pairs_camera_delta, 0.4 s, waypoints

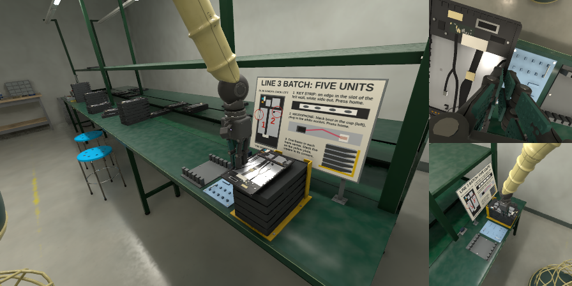R 81 57 657, 12 91 40, -66 -23 71, 6. Camera 503, -9 -91 -41

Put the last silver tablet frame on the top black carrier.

position x=+44 y=+2 z=+8 rotation rx=-0.2 ry=+0.1 rz=-0.2 grip=-6
